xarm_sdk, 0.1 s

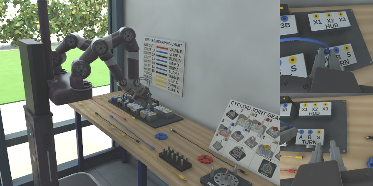R 481 -275 901, 63 12 -76, 19 -98 1, 19. L 541 -147 843, 62 -32 -71, -39 -92 8, 12. Base. Camera -550 -1593 1517, 56 77 -31, 81 -59 1
right.set_servo_cartesian([481.1, -275.3, 900.5, 179.5, -40.2, 11.2])
right.set_gripper_position(168)
left.set_servo_cartesian([540.9, -147.1, 843.3, 173.7, -44.0, -18.6])
left.set_gripper_position(105)
base.move(0.0, 0.0, 0.0)

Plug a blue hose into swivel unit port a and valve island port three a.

right.set_servo_cartesian([481.2, -275.3, 900.5, 179.5, -40.2, 11.2])
left.set_servo_cartesian([546.5, -153.2, 841.0, 177.4, -42.6, -21.2])
left.set_gripper_position(3)
